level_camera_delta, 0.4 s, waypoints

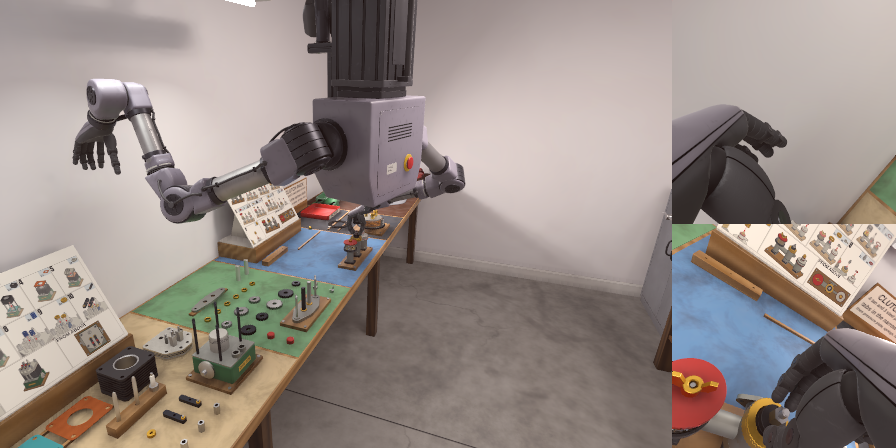R 92 667 1704, 1 100 0, -82 1 57, 21, tips 15 29 124, 22 65 125, 5 65 125, -11 40 66, -27 38 59. L -635 248 1120, 0 100 0, 80 0 -60, 96, tips 15 12 123, 26 -105 124, 5 -106 125, -16 -106 122, -40 -102 103. Base. Camera 1618, 0 35 94, 100 0 0

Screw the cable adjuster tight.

R501499500499430501499t500500500i500500500m500500500r500500500l500500500 L500500500500500500500 B500500500
